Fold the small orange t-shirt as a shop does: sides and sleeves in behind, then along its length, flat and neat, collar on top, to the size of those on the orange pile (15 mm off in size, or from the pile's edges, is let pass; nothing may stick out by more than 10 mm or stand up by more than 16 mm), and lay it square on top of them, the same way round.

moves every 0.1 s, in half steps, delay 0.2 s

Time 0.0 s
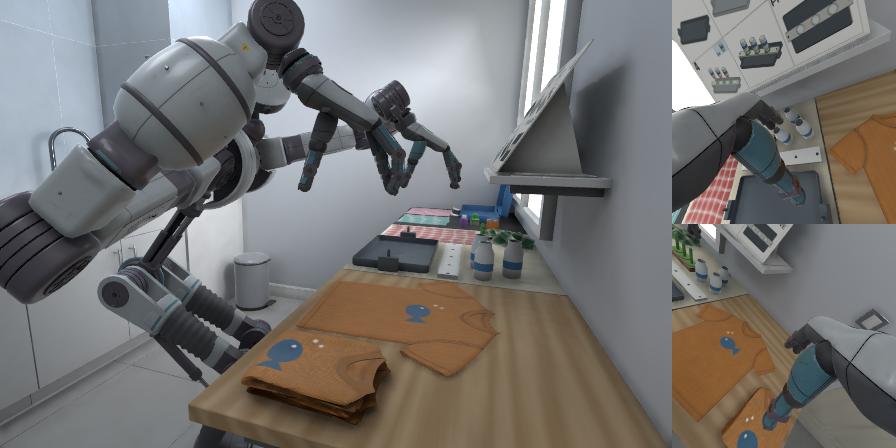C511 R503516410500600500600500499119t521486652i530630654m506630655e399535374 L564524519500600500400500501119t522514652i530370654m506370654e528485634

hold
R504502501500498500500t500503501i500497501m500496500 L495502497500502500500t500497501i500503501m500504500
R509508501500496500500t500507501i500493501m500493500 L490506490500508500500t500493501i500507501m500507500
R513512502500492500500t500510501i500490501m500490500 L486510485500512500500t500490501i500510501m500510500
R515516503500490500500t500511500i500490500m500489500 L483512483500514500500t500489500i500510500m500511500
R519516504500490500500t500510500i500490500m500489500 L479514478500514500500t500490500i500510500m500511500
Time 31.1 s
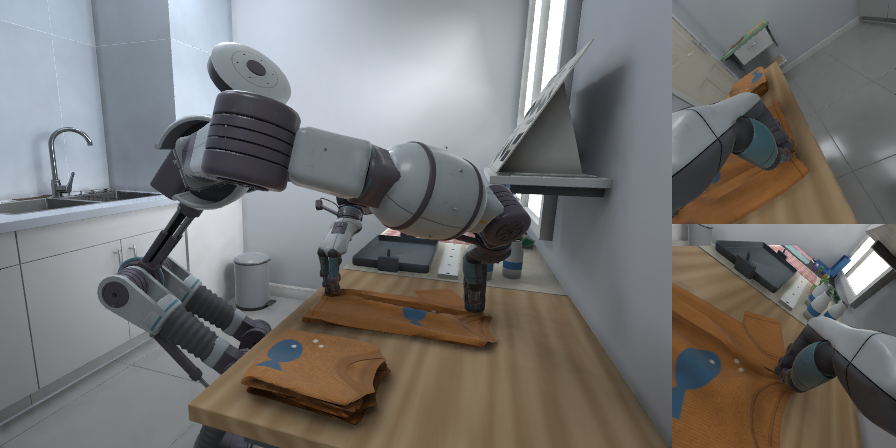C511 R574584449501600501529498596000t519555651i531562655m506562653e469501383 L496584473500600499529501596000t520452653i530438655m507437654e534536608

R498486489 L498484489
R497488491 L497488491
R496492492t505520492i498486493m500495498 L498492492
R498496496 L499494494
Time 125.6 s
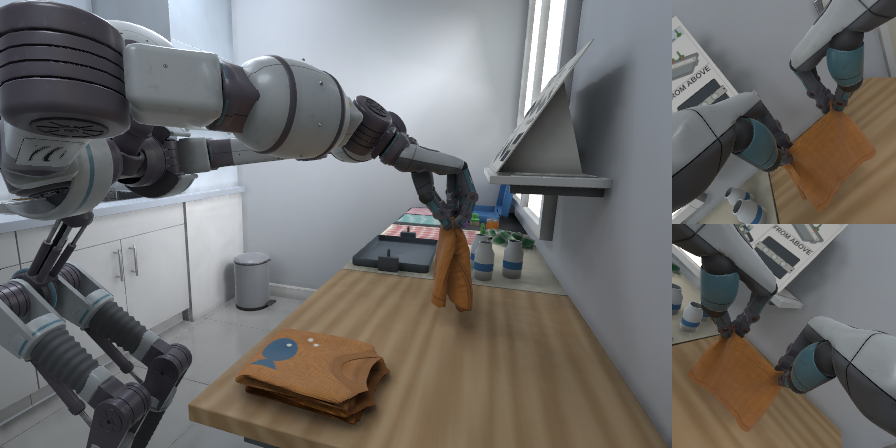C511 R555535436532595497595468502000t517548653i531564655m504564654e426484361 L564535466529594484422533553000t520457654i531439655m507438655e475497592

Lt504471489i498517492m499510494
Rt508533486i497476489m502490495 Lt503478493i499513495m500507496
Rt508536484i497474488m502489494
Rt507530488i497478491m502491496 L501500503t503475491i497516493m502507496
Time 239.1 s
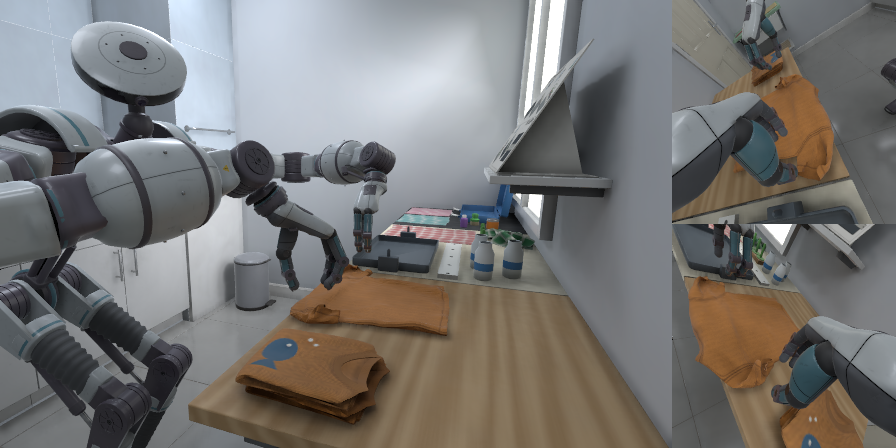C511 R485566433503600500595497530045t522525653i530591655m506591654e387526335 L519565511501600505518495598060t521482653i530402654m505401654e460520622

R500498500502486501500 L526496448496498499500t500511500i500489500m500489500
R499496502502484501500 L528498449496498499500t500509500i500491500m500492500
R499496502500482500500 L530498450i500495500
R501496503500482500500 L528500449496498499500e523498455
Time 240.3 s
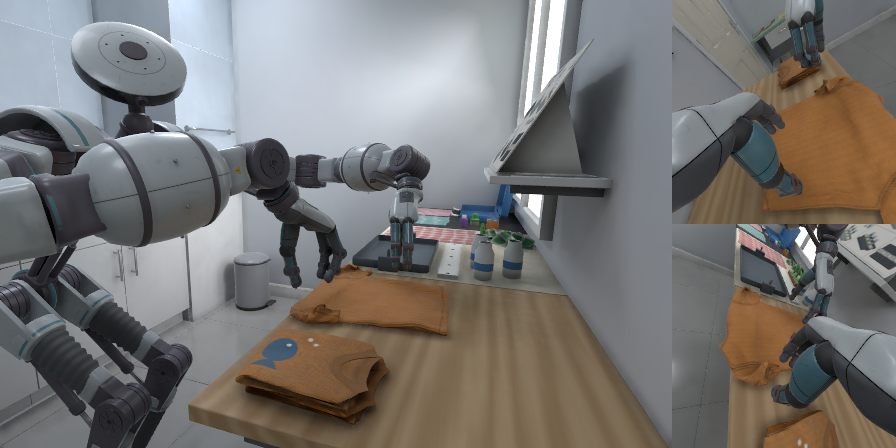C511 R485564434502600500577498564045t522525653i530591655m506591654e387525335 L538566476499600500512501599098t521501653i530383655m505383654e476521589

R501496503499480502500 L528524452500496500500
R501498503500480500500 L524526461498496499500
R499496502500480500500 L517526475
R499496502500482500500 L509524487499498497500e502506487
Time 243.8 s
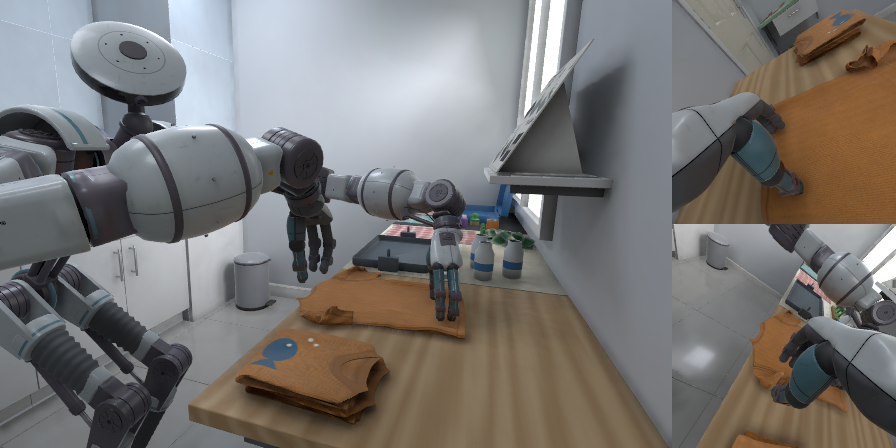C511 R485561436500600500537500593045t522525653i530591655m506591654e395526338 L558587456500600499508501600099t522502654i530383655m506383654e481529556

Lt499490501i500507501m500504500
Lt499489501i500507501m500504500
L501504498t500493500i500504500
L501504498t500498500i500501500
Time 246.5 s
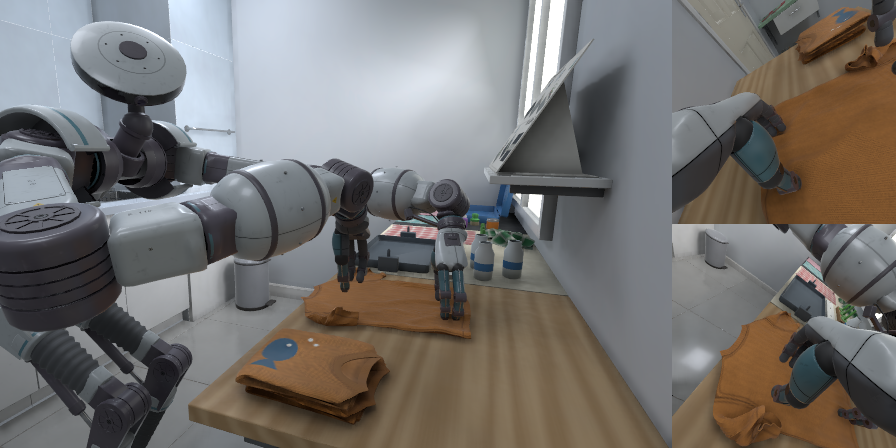C511 R506575457500600500532500595045t522525653i530591655m506591654e420535355 L560587455500600499508501600085t521496653i530391654m506390654e482529553

R503528495
R498522489500498500500
R492516483
R491512477
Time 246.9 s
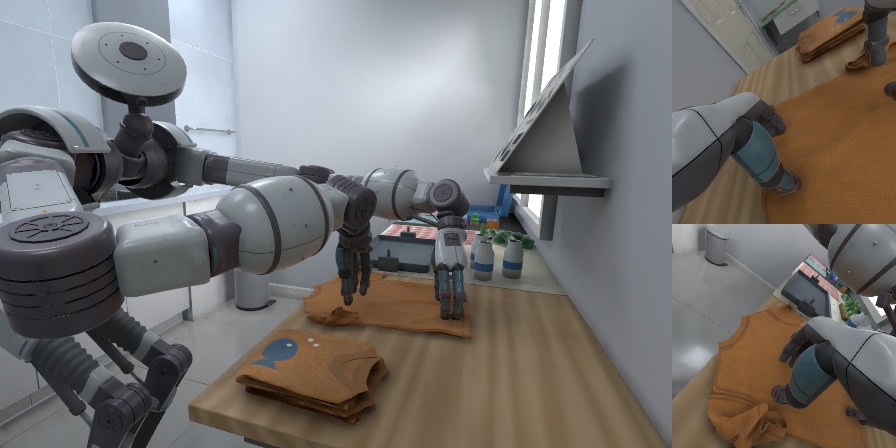C511 R508582457500600500532500595045t522525653i530591655m506591654e420537356 L560587455500600499508501600085t521496653i530391654m506390654e482529554

R491506474
R489502473
R488502472
R487502469
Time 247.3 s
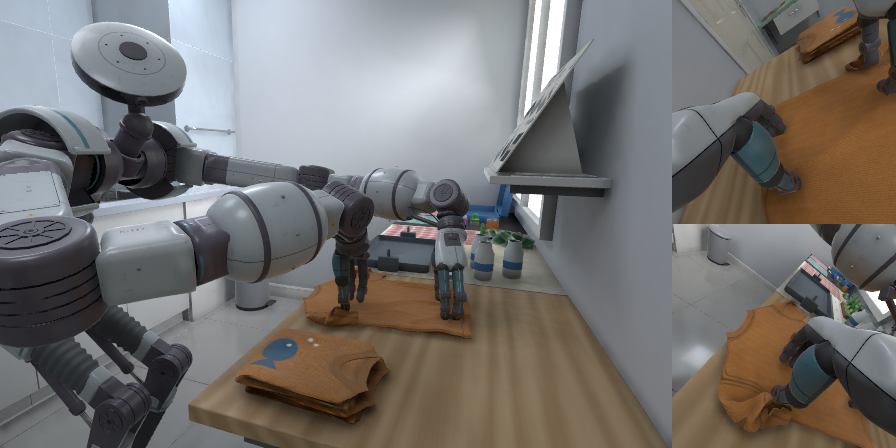C511 R506584452500600500532500595045t522525653i530591655m506591654e417538353 L560587455500600499508501600085t521496653i530391654m506390654e482529554

R487500467
R485500465e472492481
R485502465e472490481
R486502468e474492482
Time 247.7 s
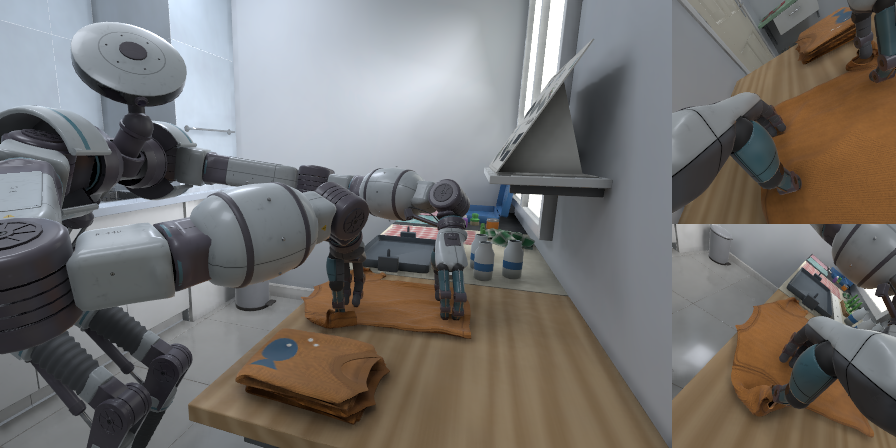C511 R503584445500600500532500595045t522525653i530591655m506591654e412538350 L560587455500600499508501600085t521496653i530391654m506390654e482529554

R487502469
R488500472
R488500472
R485502473
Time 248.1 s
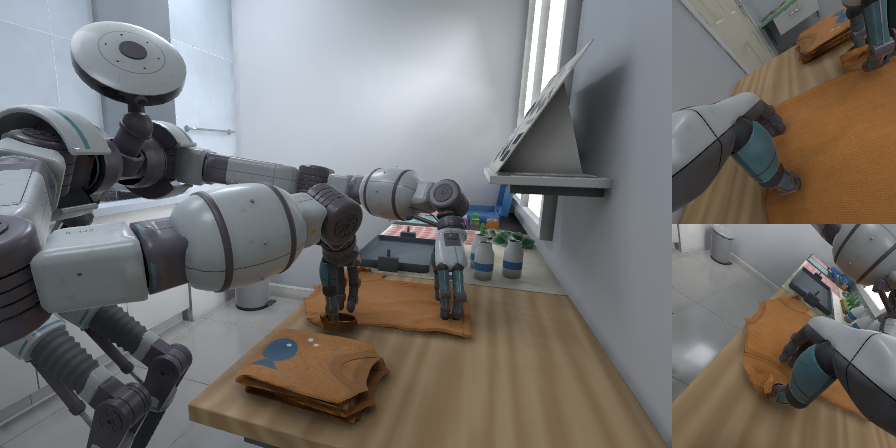C511 R500584439500600500532500595045t522525653i530591655m506591654e406537346 L560587455500600499508501600085t521496653i530391654m506390654e482529553

R487502474
R488502472
R489500473
R488500475
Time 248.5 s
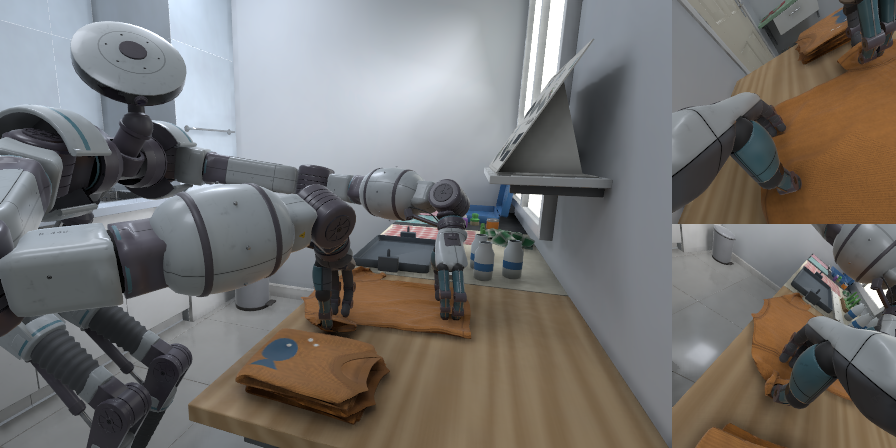C511 R497584433500600500532500595045t522525653i530591655m506591654e401536343 L560587455500600499508501600085t521496653i530391654m506390654e482529554

R488502475
R489502478
R493502485
hold
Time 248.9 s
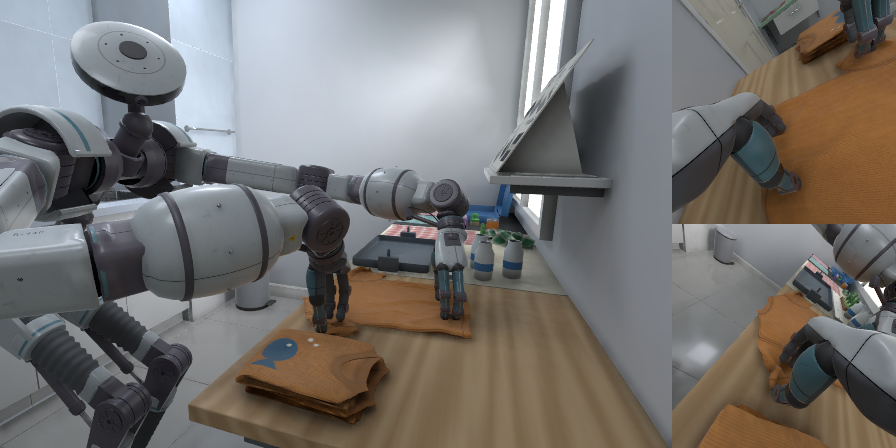C511 R494584428500600500532500595045t522525653i530591655m506591654e396536340 L560587455500600499508501600085t521496653i530391654m506390654e482529553

hold
hold
R500500500
L500500500t500496500i500502500m500502500
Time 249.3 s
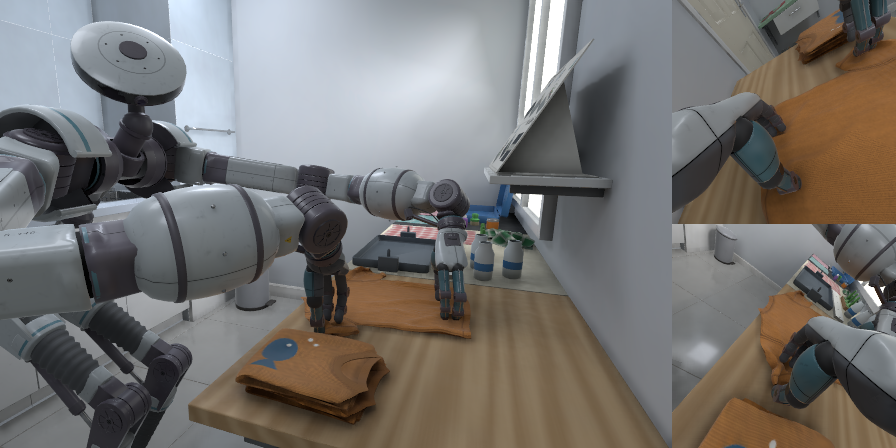C511 R493584426500600500532500595045t522525653i530591655m506591654e395536340 L560587455500600499508501600085t521496653i530391654m506390654e482529553

R501494498 L501490498t501486500i500509500m500505500
R501486498e499488497 L501478498499498502500t501473499i500517500m500510500
R501482498 L501472496t502464496i500524498m500514499
R502484501503500499500 L499474494498498499500t502468494i500523497m500516498
R502490501 L498482492t502475493i500520496m500517498
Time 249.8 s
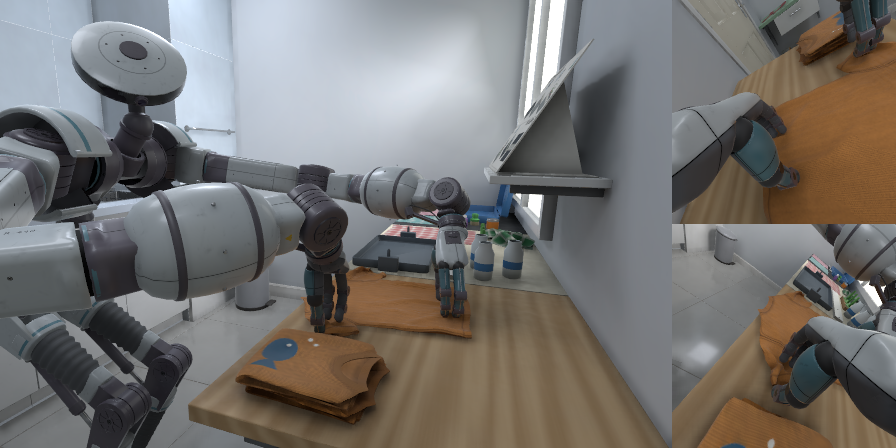C511 R493583426500600500532500595045t522525653i530591655m506591654e395535339 L560585455500600499508501600065t522483653i530400654m506395654e482528554

R503496499 L501490491500498500500t498517503i500491502m500501501
R506500499 L501494481500496500500m500496502
R507500500 L499498477
hold
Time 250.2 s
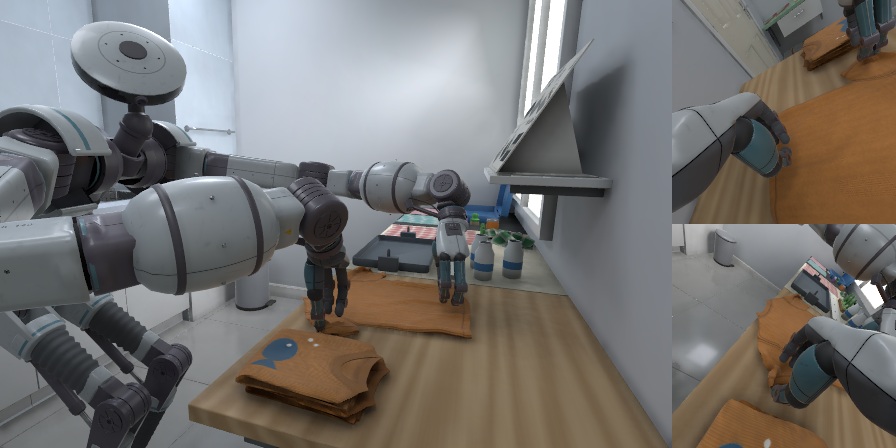C511 R494580426500600501532499595045t522525653i530591655m506591654e395534339 L560581453500600498506502600016t524454648i530422652m506413653e482526553

hold
L500500500
L500500500
R502500501 L500500493
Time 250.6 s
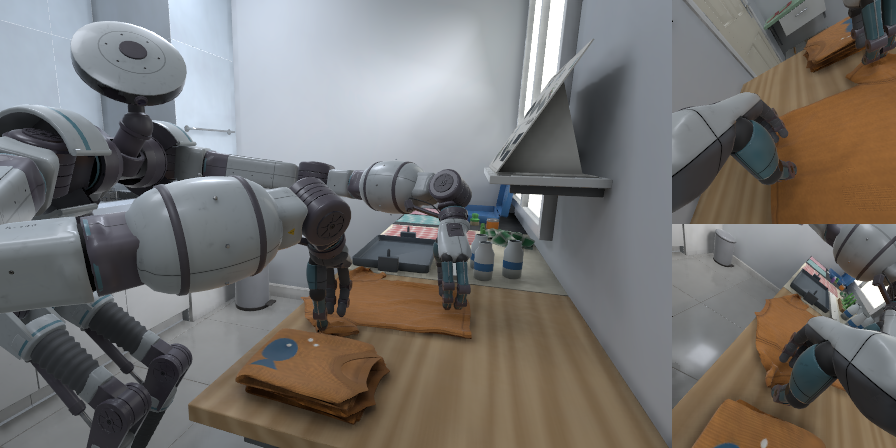C511 R495580426500600501532499595045t522525653i530591655m506591654e396534340 L560580450500600499505501600049t521477653i530407655m506407654e482526551

R504500501 L498500482
R506500502500498500500 L497500469500498500500
R507500500 L496500461500496500500
R507502500 L495498458
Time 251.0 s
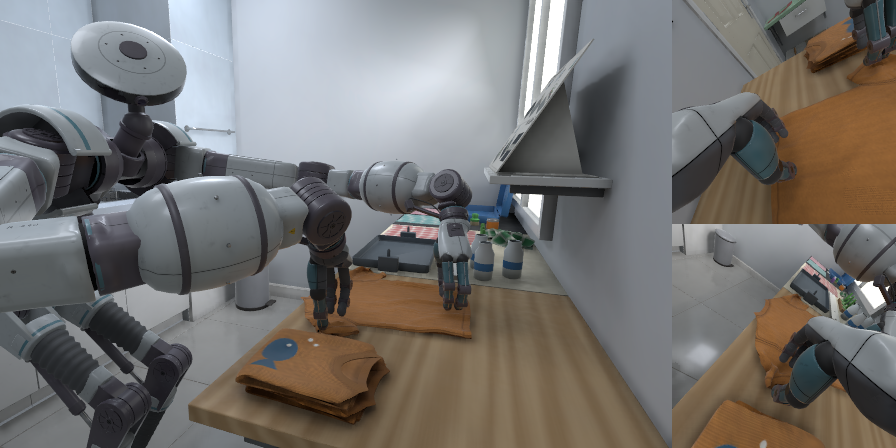C511 R495580427500600501532499595045t522525653i530591655m506591654e396534340 L560580449500600498505502600050t521477653i530407655m506407654e482526550

R508502503500498500500 L495498455500496500500
R508502503 L496498456
R508502503500498500500 L498500457500496500500
R506502502501498498500 L498500464500496500500e498490472
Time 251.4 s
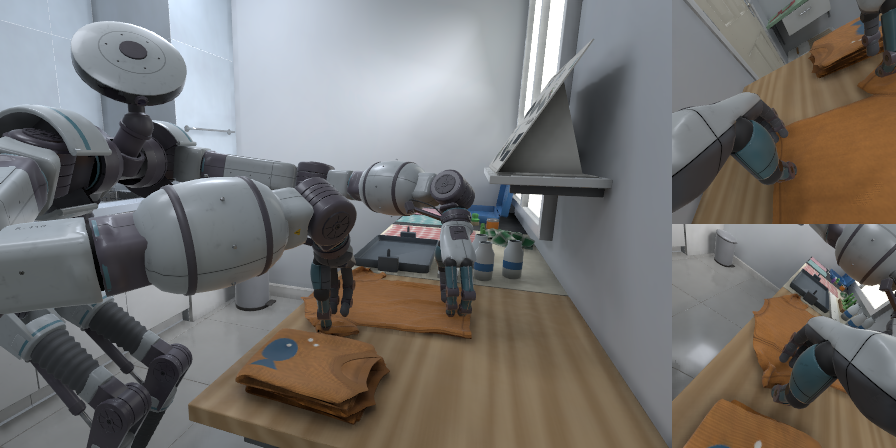C511 R496581427500600501530499595045t522525653i530591655m506591654e398534341 L559580440500600498502502600050t521477653i530407655m506407654e482526543

R503504502 L498502472500496500500
R502506501500498500500 L499504480
R502510501 L500512483501498498500
R502512501 L502518487
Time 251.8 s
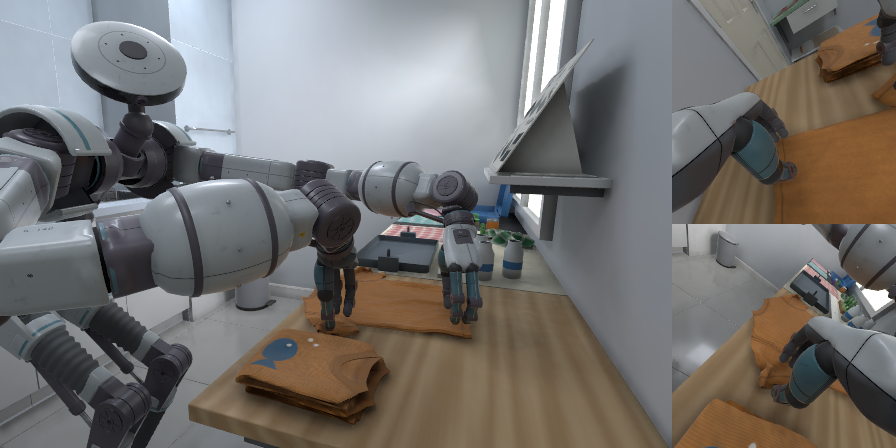C511 R498581427501600502529498596045t522525653i530591655m506591654e399535341 L559580432499600499499501600050t521477653i530407655m506407654e481525536

R500514500 L501520491500498500500
R500514500 L499516494
R500512500 L499512497
L501508498
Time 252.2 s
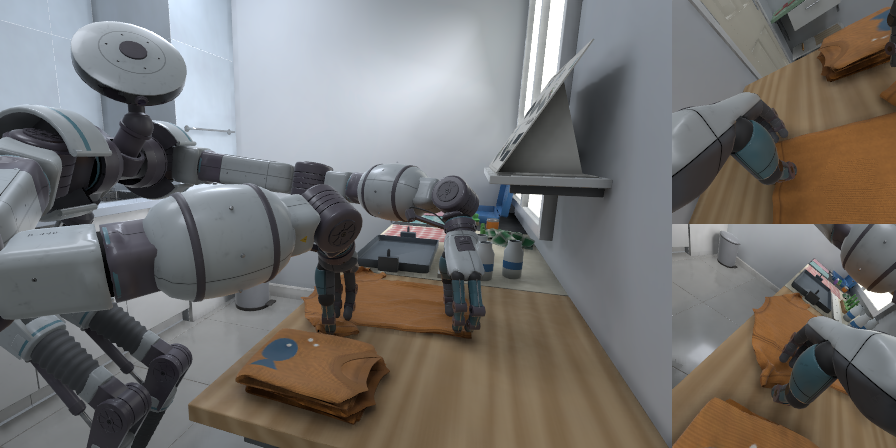C511 R498583427500600501528499596045t522525653i530591655m506591654e399536342 L559583429500600499498501600050t521477653i530407655m506407654e480526532

hold
R501502498 L500502500
hold
R500500500
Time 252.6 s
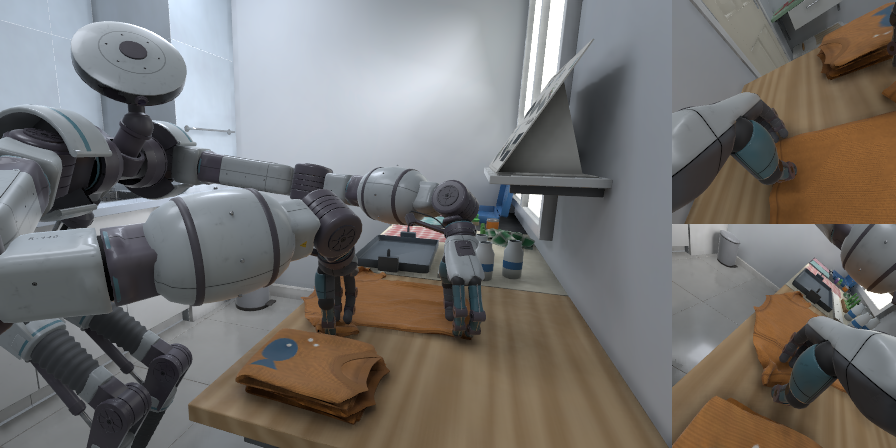C511 R498585427500600501528499596045t522525653i530591655m506591654e399537342 L559585429500600499498501600050t521477653i530407655m506407654e480527532

hold
hold
R500504500 L500502500
R500508500 L500506500
R500510500 L500510500
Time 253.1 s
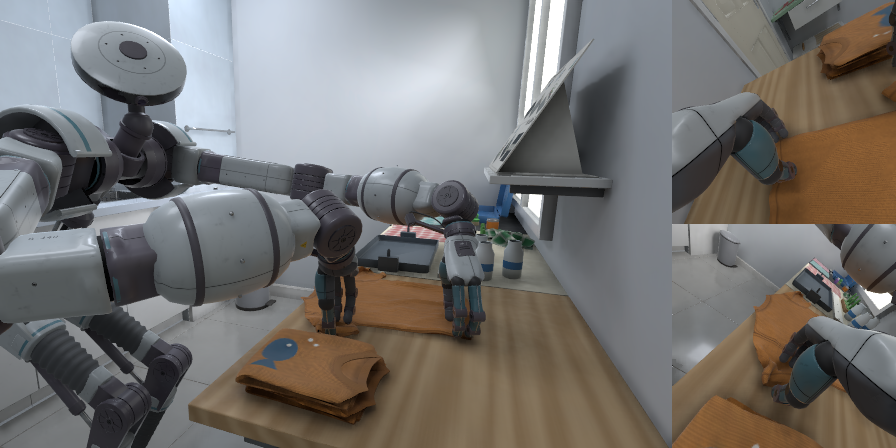C511 R498585427500600501528499596045t522525653i530591655m506591654e399537342 L559585429500600499498501600050t521477653i530407655m506407654e480527532

R500508500 L500510500
R500506500 L500506500
L500506500
Ri500501500
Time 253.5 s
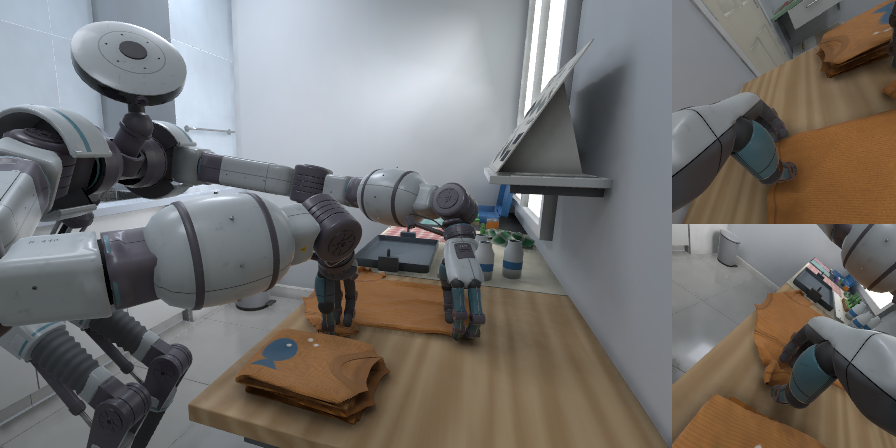C511 R498587427500600501528499596045t522525653i530591655m506591654e399538342 L559586429500600499498501600050t521477653i530407655m506407654e480528532

hold
Ri499500500 Lt501498500i500501500m500501500
R502502501t500503500i500496500m500496500 Lt501494500i500505500m500504500
R502504504t500504500m500495500 L499504504m500505500
R503504507i500495500m500495500 L500504507i500505500m500505500
R503504507t500504500i500495500m500495500 L500504507t500495500i500505500m500505500
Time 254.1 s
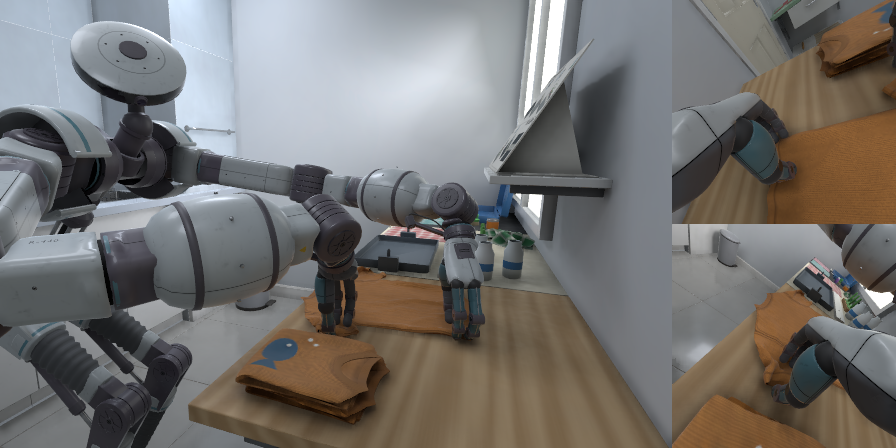C511 R498587428500600501528499596043t522526653i530589654m506589654e399538342 L559586429500600499498501600045t521475653i530410655m506409654e480528531

R503504507m500495500 L501504506i500505500m500505500
R503504507t500503500i500496500m500495500 L501504506t500496500i500505500m500505500
R503504507t500504500i500495500m500495500 L500504507t500496500i500506500m500505500
R503504507m500495500 L502504508t500496500i500506500m500505500
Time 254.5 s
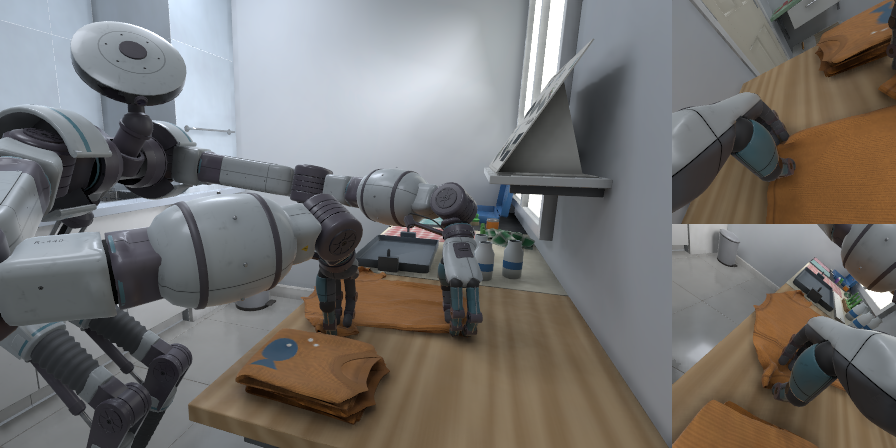C511 R499587429500600501528499596034t522529653i530584654m506583654e400538343 L558586430500600499498501600034t521469653i530416655m506415654e480528533

R503504507t500504500i500495500m500495500 L502504508t501496500i500506500m500505500
R503504507t500504500i500495500m500495500 L500504507t500496500i500506500m500505500
R503504507t500505500i500495500m500495500 L500504507t500496500i500506500m500505500
R503504507t499505500i500495500m500495500 L501504506t500497500i500506500m500505500
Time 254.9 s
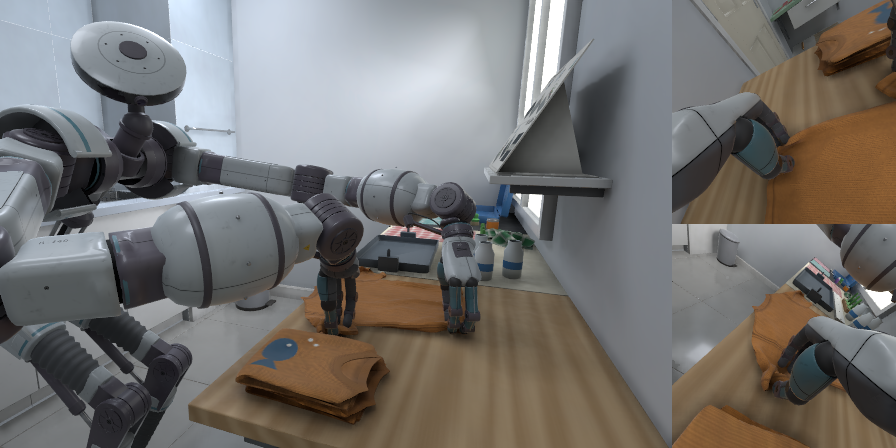C511 R499587430500600501528499596025t522532653i530578655m506577654e401538343 L558587432500600499498501600022t521464653i530423655m506421654e480529535

R503504507t499505500i500495500m500495500 L503504507t501497500i500506500m500505500
R503504507t500505500i500495500m500495500 L502504508t500497500i500506499m500505500
R503504507t500505500i500495500m500495500 L500504507t500497500i500507499m500505500
R503504507t500505500i500495500m500495500 L500504507t500497501i500506500m500505500
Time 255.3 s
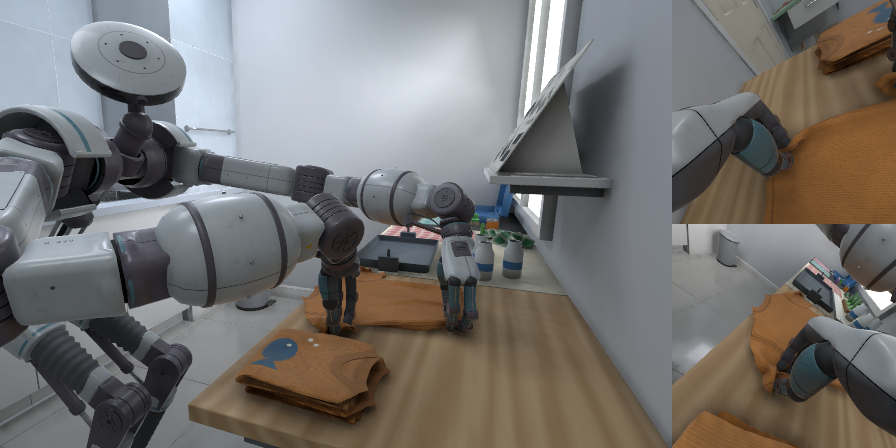C511 R499587432500600501528499596014t521537653i530572655m506571655e402538344 L558587433500600499498501600010t521459653i530430655m506427655e481529537

Rt500505500i500495500m500495500e503494499 L501504506t500497501i500505500m500505500
Rt500505500i500495500m500495500 L502504504t501496500i500506499m500505500
Rt500506500i500495500m500495500 Lt500494500m500505500
Rt500506500i500495500 Lt500494500m500506500
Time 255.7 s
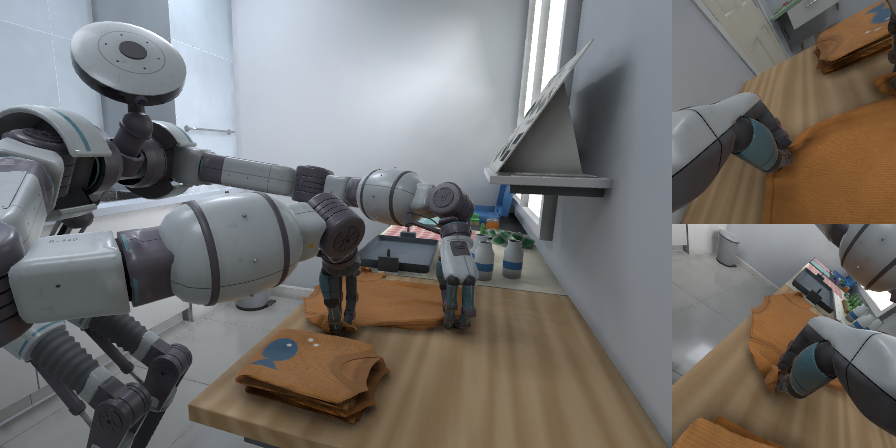C511 R500587433501600501528499596002t521543653i530566655m506565655e403538344 L558586434500600499498501600001t521456654i530435655m506433655e481529538

Rt500507500 Lt500496499m500502499
R500506500t500505498 Lt502482494i499514495m500507496
Rt501518494i499487495m501494497 Lt504469488i498522491m501511494
Rt503531487i498478491m501490494 Lt505462483i498526488m501514493
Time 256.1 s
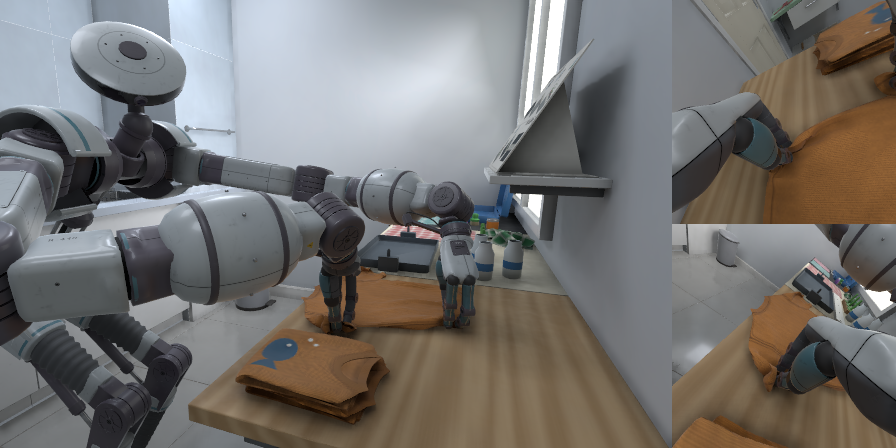C511 R500587433501600501528499596000t521545655i530564655m505562655e403538344 L558586434500600499498501600000t521455654i530435655m506436656e481529538

Rt504538483i498474488m501488493
hold
hold
Rt505537484
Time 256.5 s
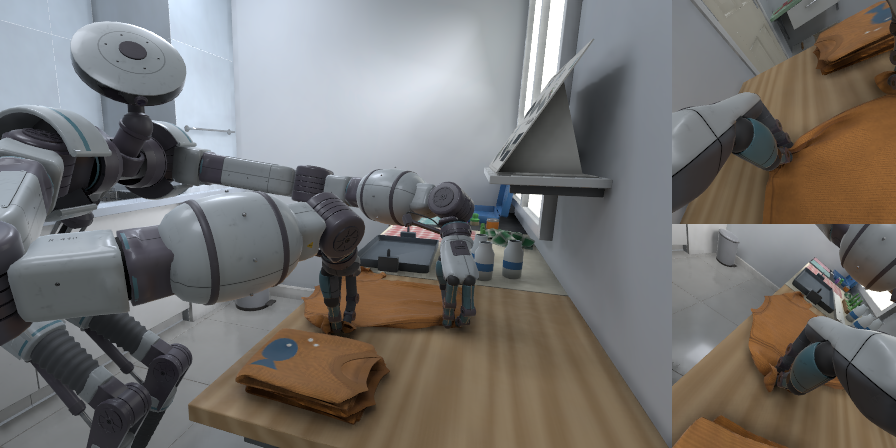C511 R500587433500600501528499596000t521545654i531562655m504558653e403538344 L558586434500600499498501600000t521454654i531437655m505439654e481529538

Lt505463484
R502502501 L503504502498500499500
R502496504 L503502502497500501500
R503490507497500501500 L503502502496500499500
R504484508 L502500501496500499500
R505480511496500502500 L501498503496500499500
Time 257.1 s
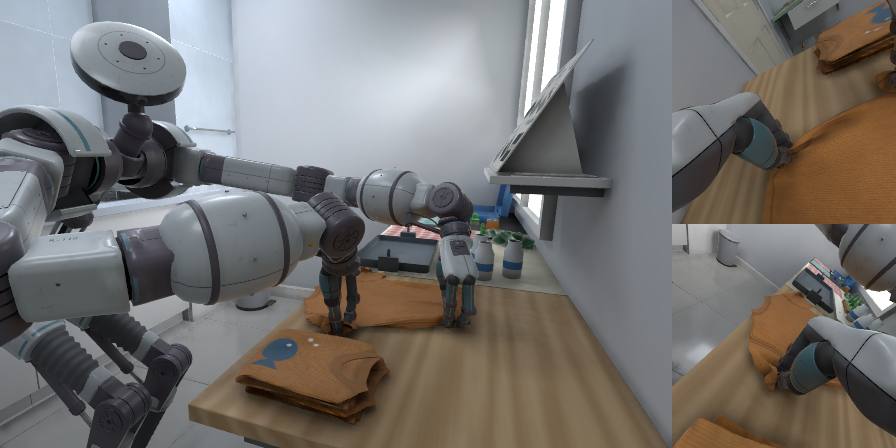C511 R500587433500600501528499596000t521546654i530563655m504558653e403538344 L558586434500600498498502600000t520454654i530437655m505439654e481529539

R504478512496500502500 L501498503493502500500
R503478517494500501500 L501496503493502500500
R506476519494500501500 L502496504493502500500e499500512
R507472522493500503500 L502494504490502500500
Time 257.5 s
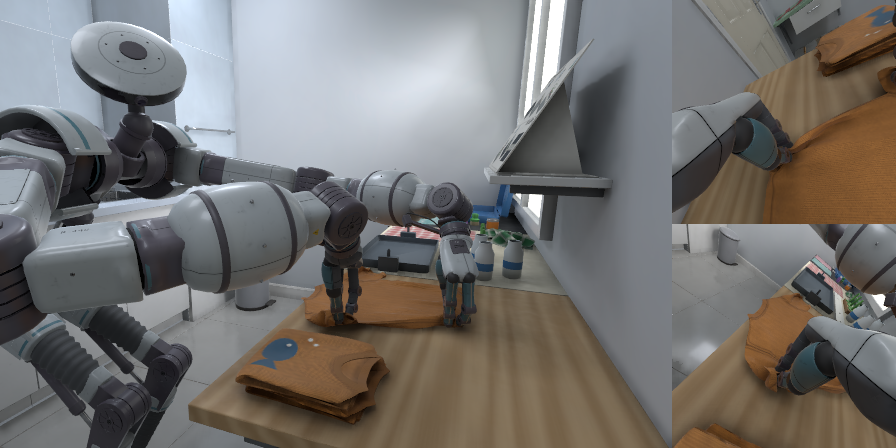C511 R500583435499600498528502596000t521546654i530563655m504558653e406536345 L558586434500600494498506600000t520454654i530437655m505439654e481531541

R507472525493500503500 L502494504488502499500
R508472530493500503500 L502498504487502501500
R511470534492500502500 L504496505486504500500
R511472537491500503500 L504496505484504501500
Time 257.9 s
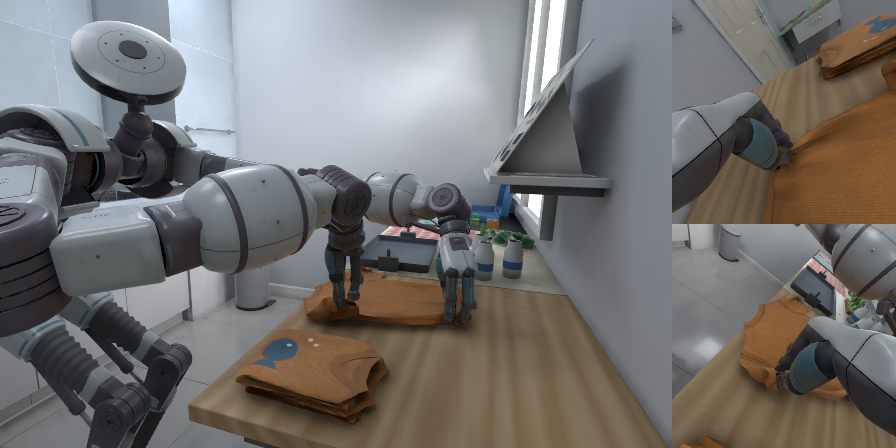C511 R502577439498600494528507596000t521546654i530563655m504558653e411533348 L559585435500599487500513599000t520454654i530437655m505439654e481532544

R512478540491500503500 L503498507484504501500
R512484540491500503500e541480528 L504498508483506500500
R512490540489500502500e540478527 L503498509483506500500
R511494537489500502500 L502500508483506500500
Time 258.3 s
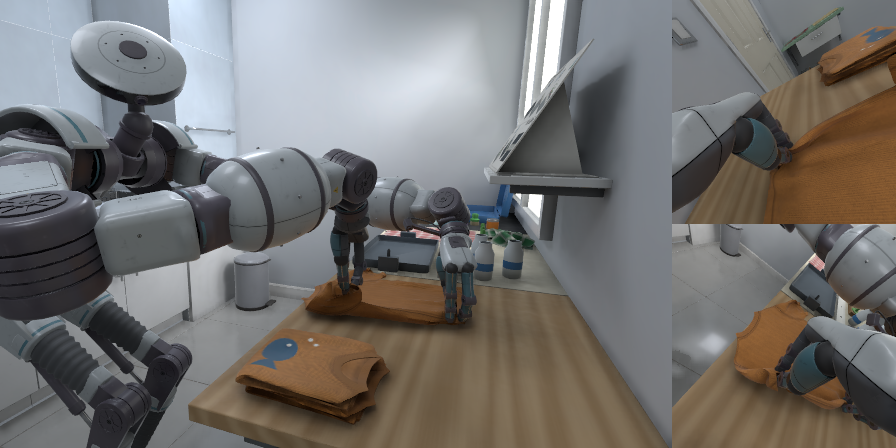C511 R504571446496599487528513595000t521546654i530563655m504558653e419530353 L559584435499597477502523597000t520454654i530437655m505439654e480536547

R511498537491500503500 L503498507483506500500
R512500535491500503500 L504498508482506502500
R511508534491500503500 L504502508484506501500
R509514533489500502500 L503504507486506503500
